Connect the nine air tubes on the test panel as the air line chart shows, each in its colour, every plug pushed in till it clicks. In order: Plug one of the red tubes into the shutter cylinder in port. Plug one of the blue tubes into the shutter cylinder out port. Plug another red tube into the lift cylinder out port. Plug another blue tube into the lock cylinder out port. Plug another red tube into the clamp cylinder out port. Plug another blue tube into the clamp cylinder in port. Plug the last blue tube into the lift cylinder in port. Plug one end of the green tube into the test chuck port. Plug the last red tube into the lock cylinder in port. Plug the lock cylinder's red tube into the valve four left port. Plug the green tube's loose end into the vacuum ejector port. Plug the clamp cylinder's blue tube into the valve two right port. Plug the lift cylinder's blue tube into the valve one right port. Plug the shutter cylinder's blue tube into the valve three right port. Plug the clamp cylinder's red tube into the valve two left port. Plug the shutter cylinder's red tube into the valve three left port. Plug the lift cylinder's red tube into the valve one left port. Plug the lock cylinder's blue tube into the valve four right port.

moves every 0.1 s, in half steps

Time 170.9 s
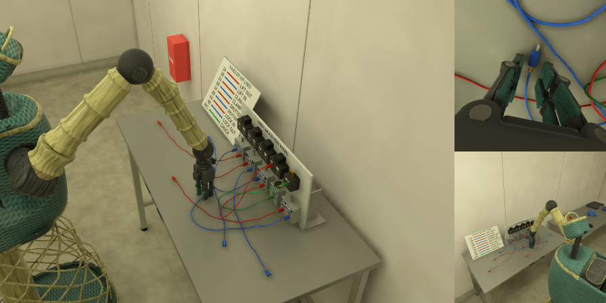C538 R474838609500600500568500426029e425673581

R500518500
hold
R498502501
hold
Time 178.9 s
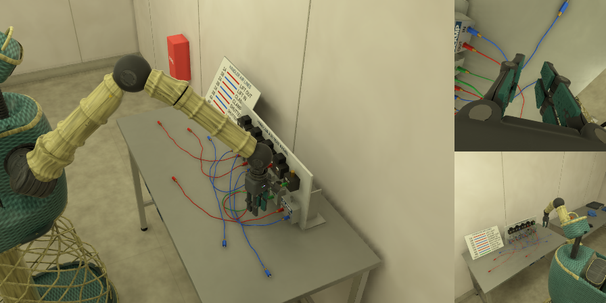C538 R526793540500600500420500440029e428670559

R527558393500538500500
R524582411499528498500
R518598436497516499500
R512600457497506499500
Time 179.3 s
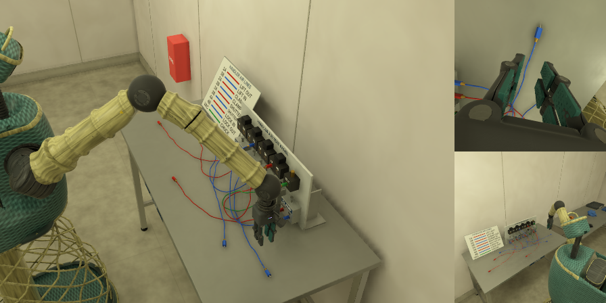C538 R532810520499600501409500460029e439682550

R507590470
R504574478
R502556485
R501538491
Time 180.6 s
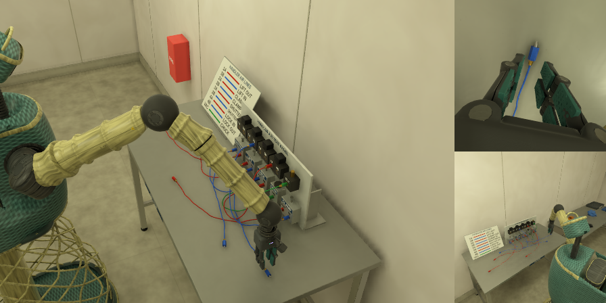C538 R533830514500600500408500460029e447694545

hold
R498510501
R500526500
R501536502500498500500
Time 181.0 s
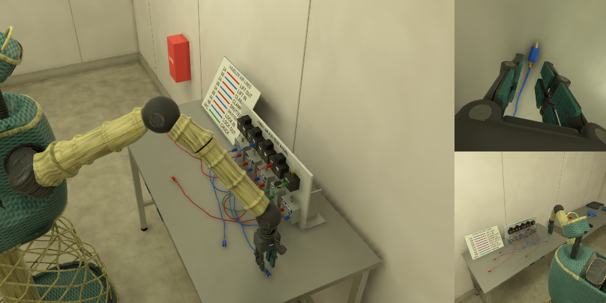C538 R534833514500600500408500460029e448696545

R501538502
R500528500500498500500
R498518501
hold
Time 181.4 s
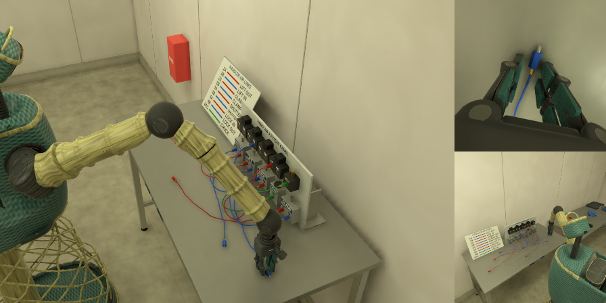C538 R534839514500600500409500459029e450700544

hold
hold
R498498501500500500471
hold
hold
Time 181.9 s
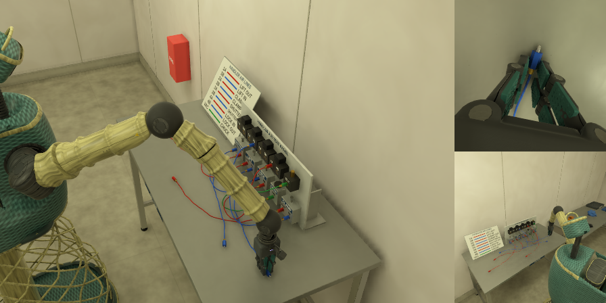C538 R534839514500600500409500459014e450700544

hold
R499486504
R495462512499498498500
R489434526499490498500
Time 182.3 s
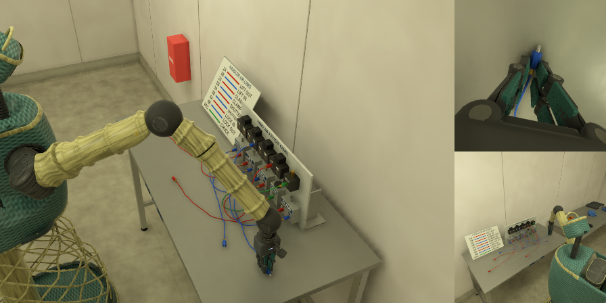C538 R533836515500600500409500458014e449697545

R481408548500478500500
R476396564501470502500
R473398574499466503500
R473402580499466503500
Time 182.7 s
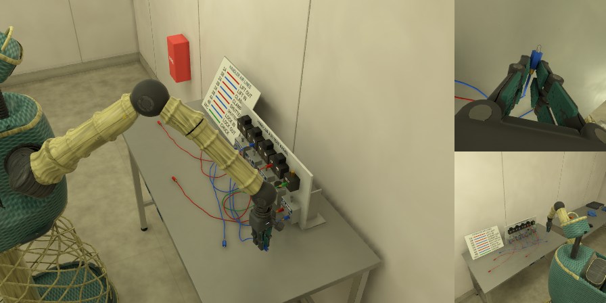C538 R529816527501600500420501440014e439681550

R471404582501464502500
R469412587501464502500
R466424599500462500500
R463444610501462502500
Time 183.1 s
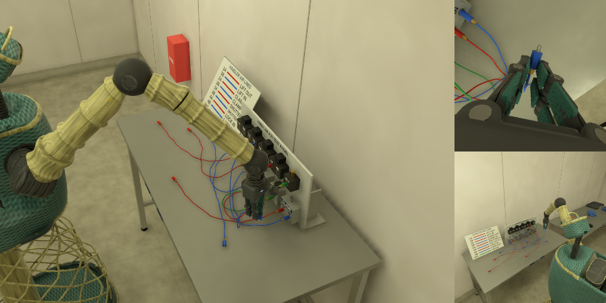C538 R522797546501600500439500421014e426667557

R461462617501464502500
R460476619501466502500
R458484620500464500500
R458486620500464500500
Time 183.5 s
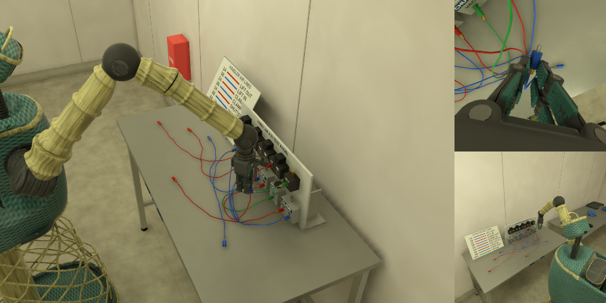C538 R514791571501600499462500407014e417661567

R459486622501466502500
R459486622503466501500
R459488622503464501500
R460488619500464500500
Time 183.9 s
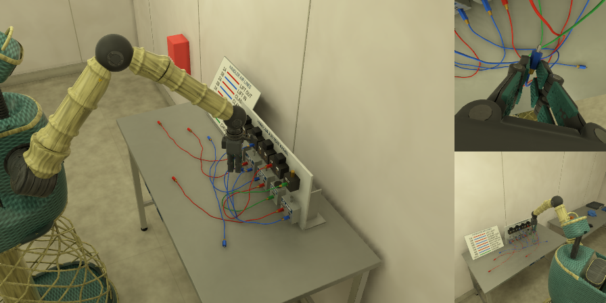C538 R504788598500600500488500401014e410658576

R458486620500466500500
R459486622500466500500
R460488619503466501500e478504543
R469494616503466501500e488512542
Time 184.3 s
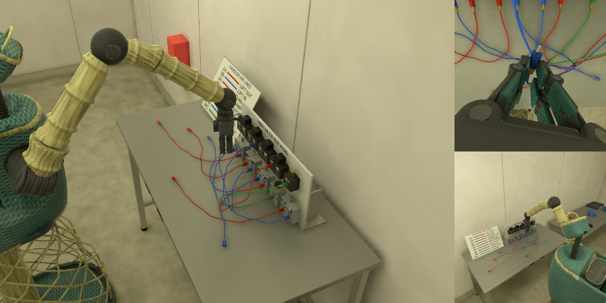C538 R495786624501600499514499401014e405658586

R485502612500468500500
R505512597500474500500
R521522579503480501500
R529526560503484501500
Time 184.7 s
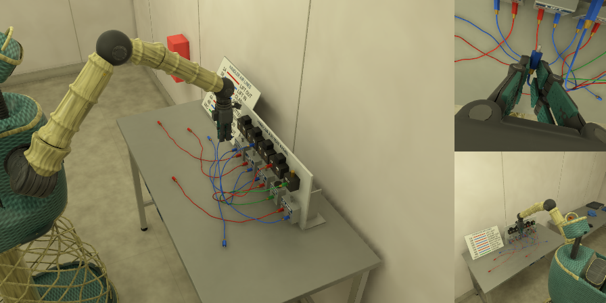C538 R495788645500600499534499406014e407665595

R531524545502488499500
R524518536501492497500
R517512526501494497500
R511506513
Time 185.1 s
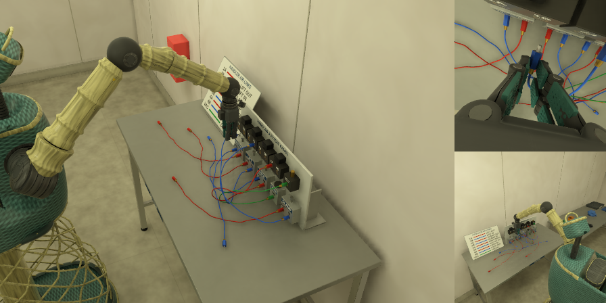C538 R500792653500600500540500409014e413672599

R505502503500498500500
R500500500
hold
hold
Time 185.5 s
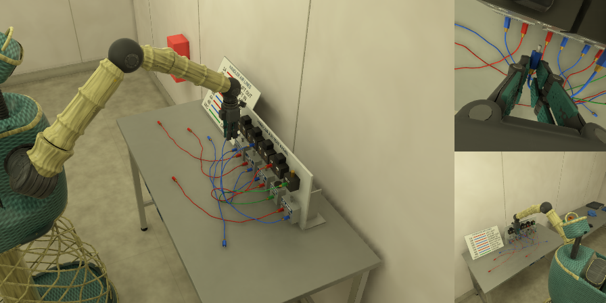C538 R501793654500600500542500409014e413673600

R501500502
R507500508
R513498515
R516498516
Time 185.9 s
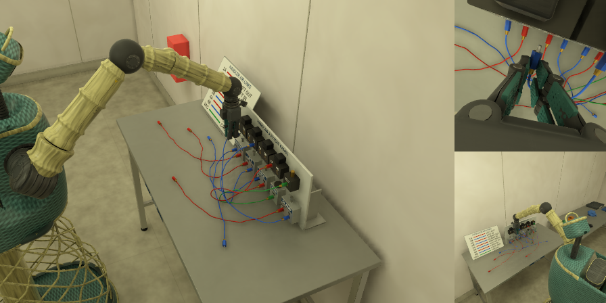C538 R503792656500600500542500409014e414674601

R517500514
R515500508
R512500505502500499500
R510498505
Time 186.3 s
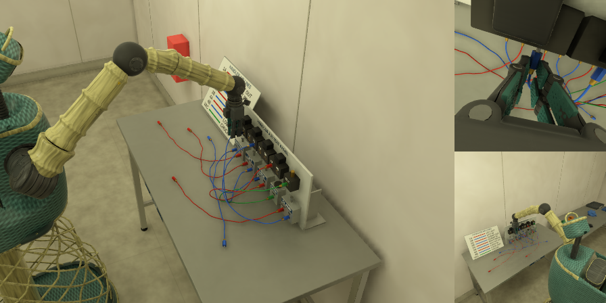C538 R506793658500600500542500409014e416677601

R509498503
R510498505
R513500507
R514500506
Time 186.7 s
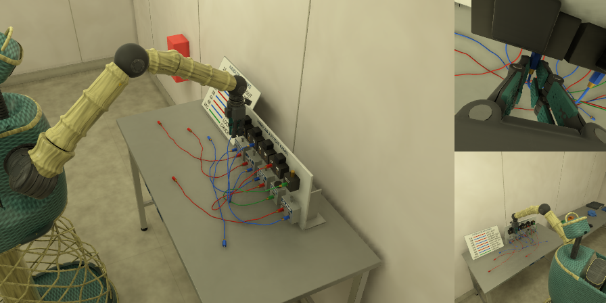C538 R507792658499600500542500409014e418679602

R515500508
R513500507
hold
R505500503
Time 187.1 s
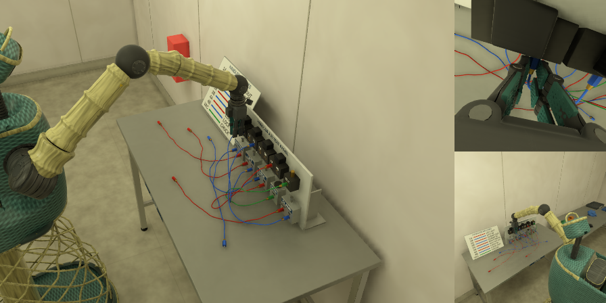C538 R508792659499600500542500409014e419680602

R497500499
hold
hold
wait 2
R497500499
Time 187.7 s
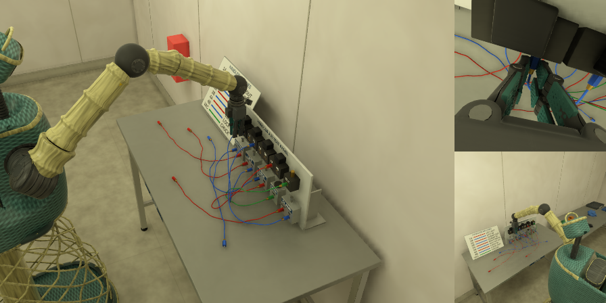C538 R508793659500600500542500409014e418678602

R497500497
hold
hold
R498498501500500500500
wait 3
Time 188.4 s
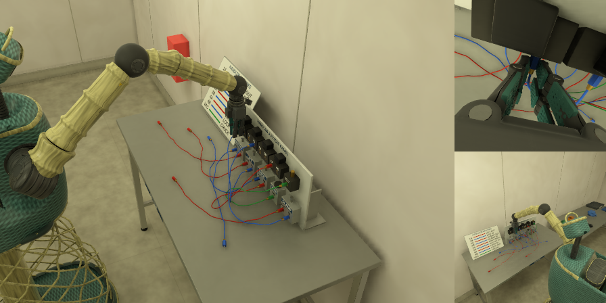C538 R508793659501600501542501409014e418678601

R499498498500500500515
hold
hold
hold
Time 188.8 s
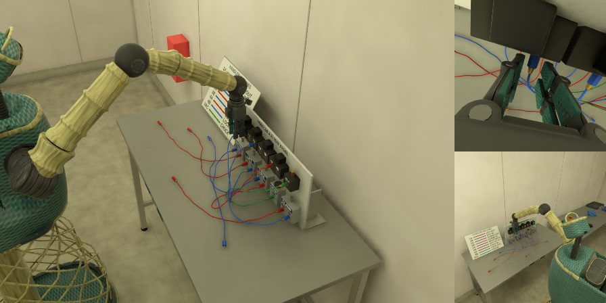C538 R508792658501600501542501409029e418678601

R494494500
R481474493498500501500
R467456475498508501500
R454450445500526500500
